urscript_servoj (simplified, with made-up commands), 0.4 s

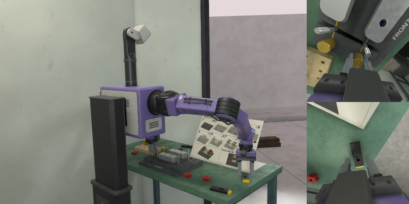R joints 103 84 47 104 -76 -71 6, 403 -458 35, -1 0 -100, 56 -83 -1, 48. L joints 92 40 56 135 -91 -79 50, 282 109 58, 0 0 -100, -95 -30 0, 29. Torso joints 825. Base. Camera -893 -1189 613, 67 73 -13, 73 -68 -4
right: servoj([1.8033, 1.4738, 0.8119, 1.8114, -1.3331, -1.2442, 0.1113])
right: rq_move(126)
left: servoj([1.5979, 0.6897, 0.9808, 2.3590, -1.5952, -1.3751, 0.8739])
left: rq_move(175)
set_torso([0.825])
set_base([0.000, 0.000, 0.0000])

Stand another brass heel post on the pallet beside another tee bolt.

left: servoj([1.5837, 0.6846, 0.9706, 2.3485, -1.6186, -1.3647, 0.8743])
left: rq_move(203)
set_base([0.000, 0.000, -0.0001])
